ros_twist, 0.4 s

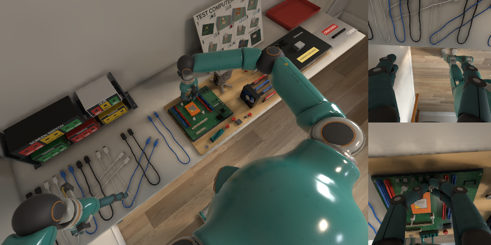R 561 -127 45, 0 -5 -100, 1 -100 5, 2, tips 0 -10 145, 12 7 146, -12 10 147. L 303 384 218, 0 0 -100, 0 -100 0, 126, tips 0 75 145, 12 -74 147, -12 -74 147. Base. Camera 153 154 795, 38 -21 -90, -58 -81 -5

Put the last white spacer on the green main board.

right_twist: {linear: {x: 0.000, y: 0.000, z: 0.000}, angular: {x: 0.00, y: 0.00, z: 0.00}}
right_gripper: {position: 0.004}
right_thumb: {thumb_x: 0.000, thumb_y: -0.008, thumb_z: 0.001}
right_index: {index_x: 0.000, index_y: 0.005, index_z: 0.001}
right_middle: {middle_x: 0.000, middle_y: 0.006, middle_z: 0.002}
left_twist: {linear: {x: 0.000, y: 0.000, z: 0.000}, angular: {x: 0.00, y: 0.00, z: 0.00}}
left_gripper: {position: 0.126}
left_thumb: {thumb_x: 0.000, thumb_y: 0.000, thumb_z: 0.000}
left_index: {index_x: 0.000, index_y: 0.000, index_z: 0.000}
left_middle: {middle_x: 0.000, middle_y: 0.000, middle_z: 0.000}
cmd_vel: {linear: {x: 0.000, y: 0.000}, angular: {z: 0.000}}
